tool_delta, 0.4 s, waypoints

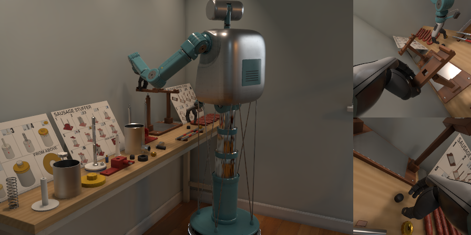R 107 522 2451, 0 100 0, -68 0 74, 40, tips 15 19 124, 22 75 125, 5 74 125. L -227 276 2324, -14 99 2, -46 -4 -89, 24, tips 15 -28 124, 21 -67 125, 4 -68 125. Base. Camera 1376, 0 20 98, 100 0 0

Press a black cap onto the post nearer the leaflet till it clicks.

R500500500500500500501t500500500m500500500 L501500501501500499485t502479493i499516495m500507498 B500500500
